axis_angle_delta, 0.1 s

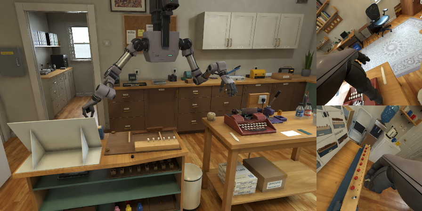R 322 -659 1000, 0 0 -100, -34 -94 0, 4, tips 15 36 124, 21 54 125, 5 55 125, -12 42 56, -28 40 51. L 488 351 1126, 0 0 -100, -100 0 0, 96, tips 15 12 123, 26 -105 124, 5 -106 125, -16 -106 122, -40 -102 103. Base. Camera 1654 -631 1478, -90 33 -30, 35 94 -1

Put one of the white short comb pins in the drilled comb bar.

right position: 0.0 0.0 -0.6; rotation: -0.90 0.02 0.43 0.3; gripper: 0.0; thumb: 0.1 1.1 -0.4; index: -0.1 -0.6 -0.2; middle: 0.0 -0.6 -0.3; ring: 0.0 0.0 0.0; little: 0.0 0.0 0.0
left position: 0.0 0.0 0.0
base: 0.0 0.0 0.0
